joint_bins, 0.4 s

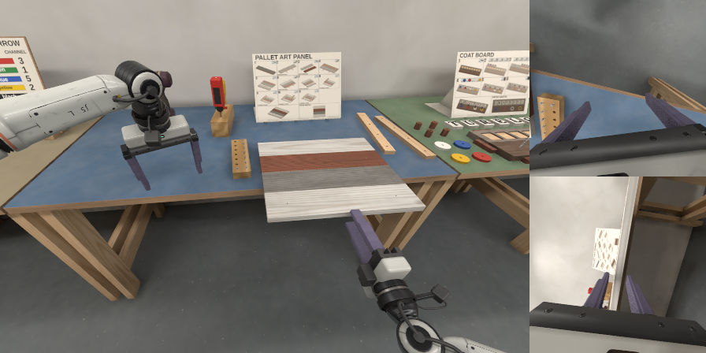R joints 16 58 -68 117 -67 -58 25, 505 -234 11, 99 10 0, 0 0 -100, 40. L joints 93 35 -89 74 -97 90 -111, 600 249 85, 15 8 -98, -50 87 0, 128. Torso joints 258. Base. Head 0 40. Camera 155 0 456, 77 0 -64, 0 -100 0

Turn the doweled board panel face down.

128 128 128 128 128 128 128 5 128 128 128 128 128 128 128 255 128 128 128 128 128 128
